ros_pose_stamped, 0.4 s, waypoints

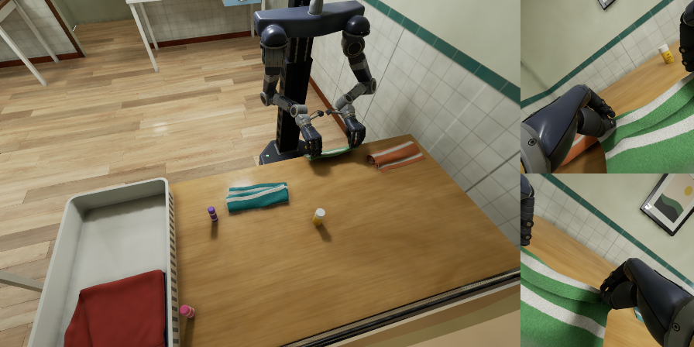R 492 -92 876, 59 9 -81, 81 0 59, 0, tips 15 39 125, 21 53 126, 3 52 127, -13 47 122, -28 49 110. L 491 94 877, 59 -8 -81, -81 0 -59, 0, tips 17 -36 125, 22 -52 126, 4 -50 126, -12 -47 122, -28 -49 109. Base. Camera 1155 -548 1733, -58 14 -80, 25 97 -1
right_pose: {position: {x: 0.4921, y: -0.0917, z: 0.8762}, orientation: {x: 0.661, y: 0.683, z: 0.248, w: 0.188}}
right_gripper: {position: 0.0000}
right_thumb: {thumb_x: 0.0153, thumb_y: 0.0392, thumb_z: 0.1245}
right_index: {index_x: 0.0205, index_y: 0.0529, index_z: 0.1259}
right_middle: {middle_x: 0.0026, middle_y: 0.0520, middle_z: 0.1268}
right_ring: {ring_x: -0.0127, ring_y: 0.0474, ring_z: 0.1219}
right_little: {little_x: -0.0277, little_y: 0.0493, little_z: 0.1095}
left_pose: {position: {x: 0.4907, y: 0.0942, z: 0.8771}, orientation: {x: -0.665, y: 0.679, z: -0.245, w: 0.192}}
left_gripper: {position: 0.0000}
left_thumb: {thumb_x: 0.0167, thumb_y: -0.0363, thumb_z: 0.1248}
left_index: {index_x: 0.0222, index_y: -0.0519, index_z: 0.1262}
left_middle: {middle_x: 0.0043, middle_y: -0.0503, middle_z: 0.1256}
left_ring: {ring_x: -0.0125, ring_y: -0.0471, ring_z: 0.1220}
left_little: {little_x: -0.0277, little_y: -0.0490, little_z: 0.1090}
base: {forward: 0.0000, left: 0.0000, turn_left: 0.000}

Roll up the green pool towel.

right_pose: {position: {x: 0.5307, y: -0.0912, z: 0.8630}, orientation: {x: 0.657, y: 0.682, z: 0.254, w: 0.196}}
right_gripper: {position: 0.0005}
right_thumb: {thumb_x: 0.0190, thumb_y: 0.0714, thumb_z: 0.1085}
right_index: {index_x: 0.0194, index_y: 0.0348, index_z: 0.1179}
right_middle: {middle_x: 0.0048, middle_y: 0.0395, middle_z: 0.1201}
right_ring: {ring_x: -0.0127, ring_y: 0.0480, ring_z: 0.1218}
left_pose: {position: {x: 0.5296, y: 0.0947, z: 0.8645}, orientation: {x: -0.663, y: 0.677, z: -0.251, w: 0.198}}
left_thumb: {thumb_x: 0.0189, thumb_y: -0.0698, thumb_z: 0.1089}
left_index: {index_x: 0.0186, index_y: -0.0311, index_z: 0.1165}
left_middle: {middle_x: 0.0049, middle_y: -0.0408, middle_z: 0.1206}
left_ring: {ring_x: -0.0125, ring_y: -0.0478, ring_z: 0.1218}
left_little: {little_x: -0.0276, little_y: -0.0490, little_z: 0.1087}
base: {forward: 0.0000, left: 0.0001, turn_left: 0.000}
